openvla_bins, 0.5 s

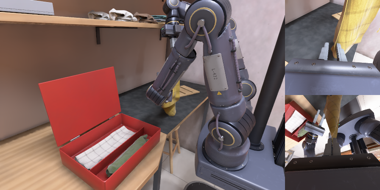R 159 -216 794, 8 100 2, 92 -8 38, 2. L 99 7 840, 19 4 98, 98 10 -19, 21. Base. Camera 471, 2 -93 -38

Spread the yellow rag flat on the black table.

128 128 128 128 128 128 0 125 127 135 128 128 128 49 128 128 128
